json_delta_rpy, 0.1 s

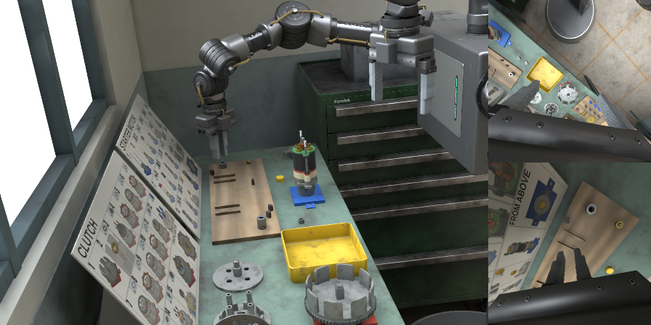R 670 -243 896, 0 1 -100, -74 -67 0, 19. L 320 271 1160, 0 0 -100, -47 88 0, 110. Base. Camera 637 1266 1490, -2 -92 -39, -99 6 -10

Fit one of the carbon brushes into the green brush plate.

{"right": {"position": {"x": 6.7, "y": -9.9, "z": -7.7}, "rotation": {"roll": 0.1, "pitch": 0.3, "yaw": -2.5}}}
